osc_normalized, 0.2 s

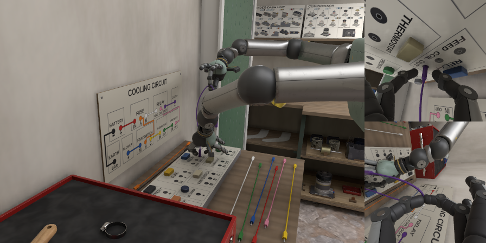R 628 -117 342, 10 90 -42, 5 41 91, 0, tips 0 -11 130, 23 78 145, 0 3 133, -23 78 145. L 647 -82 61, 22 -54 -81, 87 48 -9, 24, tips 0 21 144, 23 -101 130, 0 -21 146, -23 -102 130. Base. Camera 381 1023 544, 29 -91 -29, -95 -30 1

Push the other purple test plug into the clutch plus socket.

[-0.001, -0.010, -0.003, 0.000, 0.000, 0.000, 1.00, 0.000, 0.000, 0.000, 0.000, 0.000, 0.000, 0.000, 0.000, 0.000, 0.000, 0.000, 0.000, -0.183, 0.078, 0.123, 0.013, 0.017, 0.109, 0.61, 0.000, 0.000, 0.000, 0.000, 0.000, 0.000, 0.000, 0.000, 0.000, 0.000, 0.000, 0.000, 0.000, 0.000, 0.000]
